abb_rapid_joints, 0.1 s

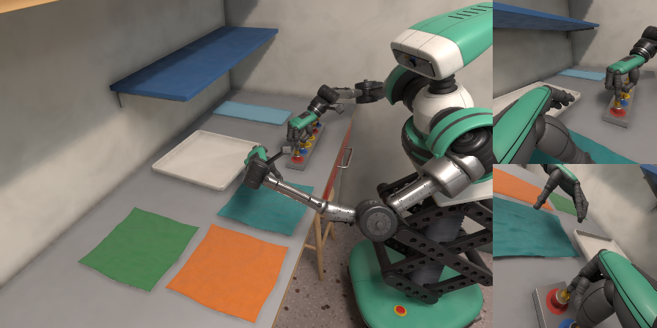R joints 39 60 -27 135 52 -63 31, 486 -135 76, 14 18 -97, 88 44 21, 0, tips 21 44 80, 17 48 125, 6 44 74, -10 40 66, -22 39 59. L joints 65 17 -23 68 96 -88 -27, 581 34 115, -40 -54 -74, -45 82 -35, 96, tips 15 12 123, 21 -106 124, 4 -106 125, -12 -107 122, -28 -104 102. Torso joints 150. Base. Camera 582 979 760, 7 -82 -56, -100 -5 -5
T_ROB_R: MoveAbsJ [38.6,60.5,-26.8,135.1,51.7,-63.0,31.1], vmax, fine, tool0;
T_ROB_R: g_MoveTo 0.0;
T_ROB_R: Set_thumb [21.1,44.5,80.0];
T_ROB_R: Set_index [17.1,48.1,124.6];
T_ROB_R: Set_middle [5.7,43.9,73.9];
T_ROB_R: Set_ring [-10.0,40.1,66.3];
T_ROB_R: Set_little [-22.1,38.7,59.5];
T_ROB_L: MoveAbsJ [65.0,17.0,-23.4,68.4,95.6,-87.6,-27.1], vmax, fine, tool0;
T_ROB_L: g_MoveTo 96.0;
T_ROB_L: Set_thumb [15.1,12.1,123.1];
T_ROB_L: Set_index [21.1,-105.7,124.2];
T_ROB_L: Set_middle [4.0,-106.2,125.3];
T_ROB_L: Set_ring [-12.5,-106.9,121.5];
T_ROB_L: Set_little [-28.1,-104.4,102.2];
Set_torso [150.3];
Set_base [0.0,0.0,0.0];

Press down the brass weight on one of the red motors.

T_ROB_R: MoveAbsJ [38.0,60.7,-26.8,134.9,51.5,-62.3,31.0], vmax, fine, tool0;
T_ROB_R: Set_thumb [21.1,44.4,79.9];
T_ROB_R: Set_index [16.9,48.0,125.0];
T_ROB_R: Set_middle [5.7,43.9,73.8];
T_ROB_R: Set_ring [-10.0,40.3,66.6];
T_ROB_R: Set_little [-22.0,38.8,59.4];
Set_base [0.0,-0.1,0.0];
